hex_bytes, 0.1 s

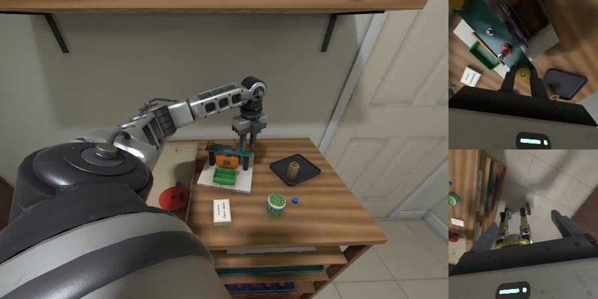R 365 134 -40, 0 100 0, 60 0 -80, 110. L 85 369 508, 0 100 1, 88 0 47, 29. Base. Head 53 37. Camera 499, 0 60 80, 100 0 0

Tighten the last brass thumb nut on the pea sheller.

8008008008008008000008057FA80181780BA87FFF800800800800800
